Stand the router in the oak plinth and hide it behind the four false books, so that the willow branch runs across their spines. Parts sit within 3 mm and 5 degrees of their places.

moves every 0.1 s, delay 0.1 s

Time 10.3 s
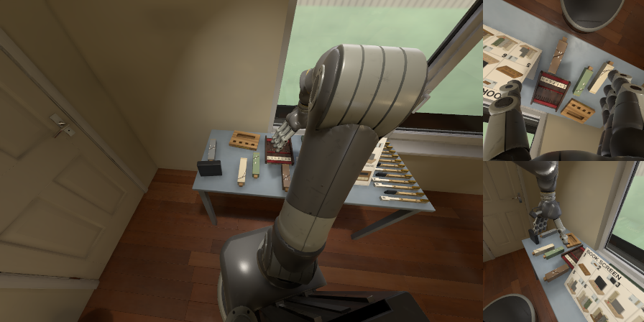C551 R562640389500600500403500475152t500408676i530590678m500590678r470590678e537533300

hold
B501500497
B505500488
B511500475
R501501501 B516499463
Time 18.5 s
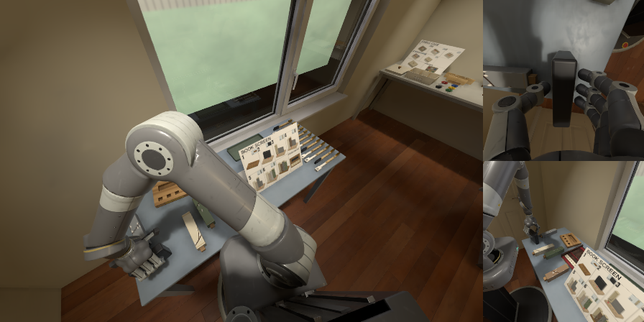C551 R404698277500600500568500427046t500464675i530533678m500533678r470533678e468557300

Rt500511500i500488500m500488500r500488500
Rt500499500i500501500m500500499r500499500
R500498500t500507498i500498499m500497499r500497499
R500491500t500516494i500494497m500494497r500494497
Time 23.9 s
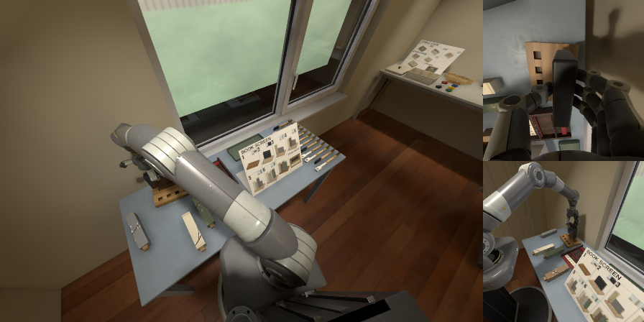C551 R385685374500600503457497590030t500472675i530525678m500525678r470525678e457579315

hold
hold
R507501502
R512504504500499499500
R513508504e501499500
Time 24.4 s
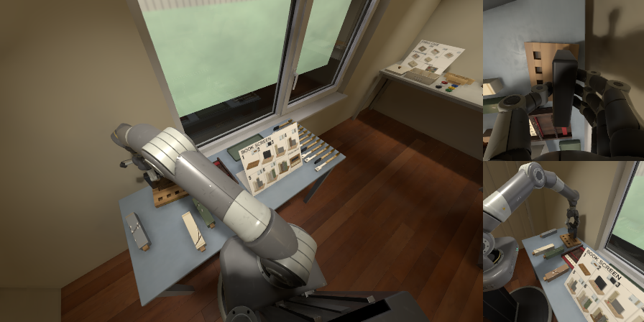C551 R387686374501600503458497591030t500472675i530525678m500525678r470525678e458578316

R510512503
R505512501
R502509501
R501507500
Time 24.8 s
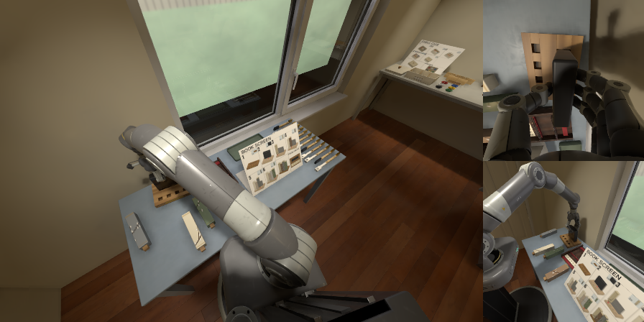C551 R390691375501600503457498590030t500472675i530525678m500525678r470525678e458579316

R500507499
R500508499
R500508500
R501507500
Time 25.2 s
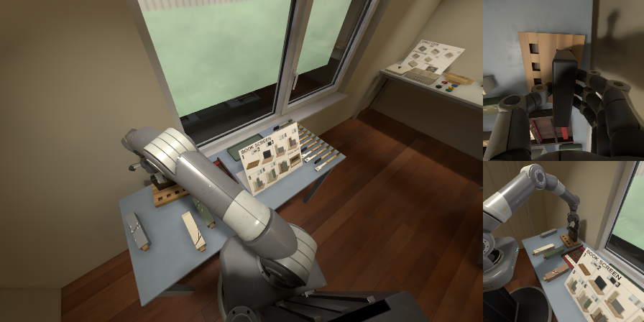C551 R390695375501600503457498590030t500472675i530525678m500525678r470525678e457581317

R501505500
hold
hold
R500501500
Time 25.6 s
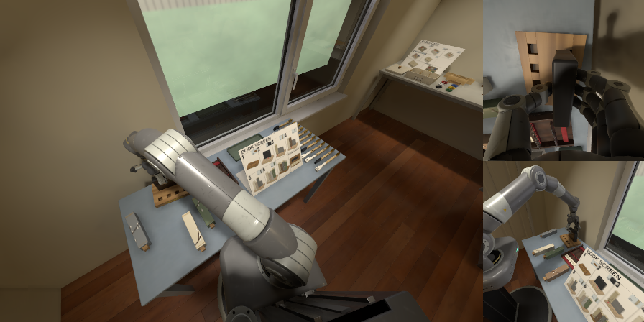C551 R390697375501600503457498590030t500472675i530525678m500525678r470525678e457582317

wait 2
Rt500514497i500496500m500493499r500495499
Rt500497505i500520506m500509504r500513504
Rt500468508i500552503m500537506r500563500
Rt500449504i500580489m500545504r500579491
R500501500t500444496i500569480m500546497r500577475
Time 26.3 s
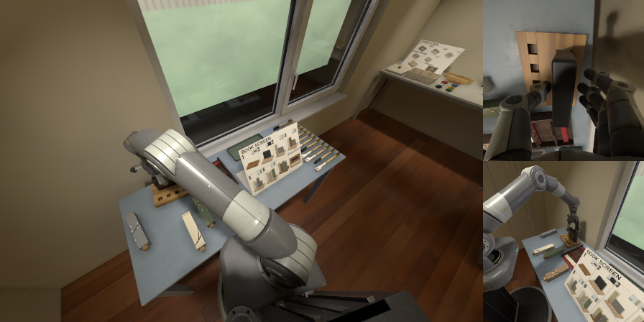C551 R390697375501600503457498590086t500447683i530576682m500557685r470579681e457582317

Rt500461493i500540482m500530494
Rt500481495i500516490m500520495r500521485
Rt500491497i500513489r500508493
Rt500494498i500510492
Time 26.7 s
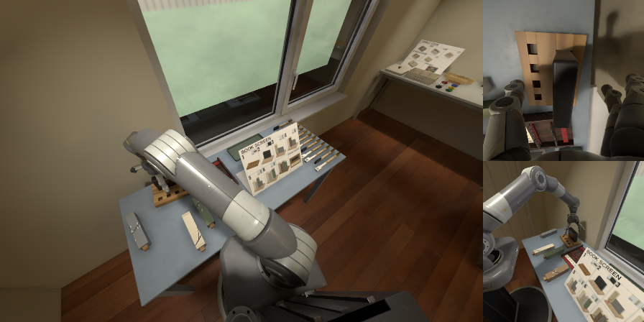C551 R390697375501600503457498590152t500411677i530618663m500589679r470623658e457582317

R500493500t500505498m500491499
R500482500t500511499m500488500
R503472498500497500500m500490499
R508465495500492500500t500509499m500490499
